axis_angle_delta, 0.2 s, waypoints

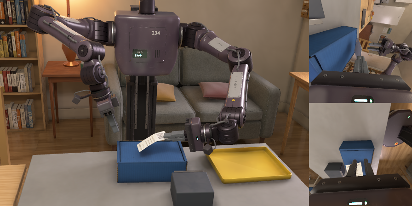R 523 -148 952, 1 35 -94, -100 -5 -3, 22. L 576 33 937, -30 -92 -24, 2 -26 97, 0. Base. Camera 1603 -160 1493, -92 13 -38, 12 99 4

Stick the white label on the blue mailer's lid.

right position: 0.0 -0.1 0.0; rotation: -0.06 0.98 -0.16 0.1
left position: -0.4 -0.6 0.0; rotation: 0.01 0.02 -1.00 5.7
base: 0.0 0.0 0.0
